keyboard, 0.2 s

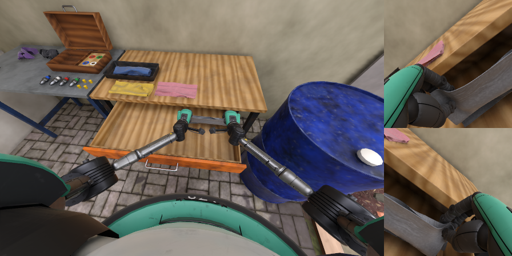R 194 596 461, 6 88 47, 10 -47 88, 0, tips 14 50 122, 27 56 126, 4 63 126, -13 52 122, -28 54 110. L -22 615 487, 6 89 46, -12 46 -88, 0, tips 18 -48 121, 26 -58 126, 4 -54 125, -12 -51 122, -28 -52 109. Base. Head 7 53. Camera 1365, -1 83 56, 100 1 0

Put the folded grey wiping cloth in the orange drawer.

R> a1 f7 s8 L> a2 f5 s9
